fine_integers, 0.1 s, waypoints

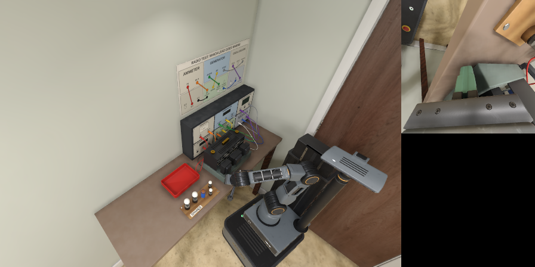R 260 -217 29, -8 -52 -85, 79 -56 27, 0. Base. Camera 773 237 1039, -41 -61 -68, -84 55 1
25999,-21693,2853,23955,11393,-4178,0,0,0,0

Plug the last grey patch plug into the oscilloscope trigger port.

26286,-22343,2848,23883,11402,-4169,0,15,0,0
